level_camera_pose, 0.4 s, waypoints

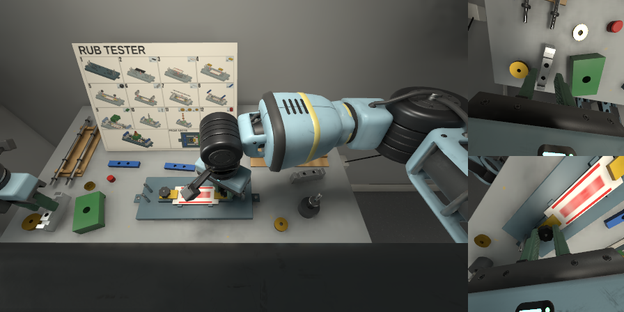R -23 464 207, 0 100 1, -87 -1 50, 24. L -458 455 164, -1 100 0, 100 1 -1, 33. Base. Head 0 56. Camera 515, 0 83 56, 100 0 0
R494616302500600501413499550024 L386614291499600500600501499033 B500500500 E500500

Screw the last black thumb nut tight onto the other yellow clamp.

R494616302500600501484499599000 B500501500
